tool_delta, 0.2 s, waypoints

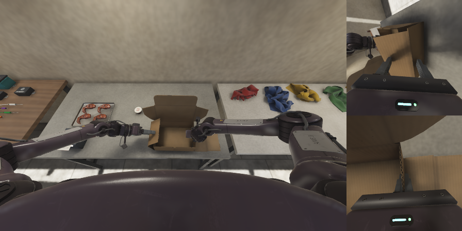R 135 738 321, 2 92 40, 100 0 -3, 2. L -138 658 295, 84 52 13, -53 79 29, 69. Base. Head 0 57. Camera 1556, 0 84 54, 100 0 0

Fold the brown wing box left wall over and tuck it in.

R496499510500501500498 L500490517489501500495 B500500500 E499500
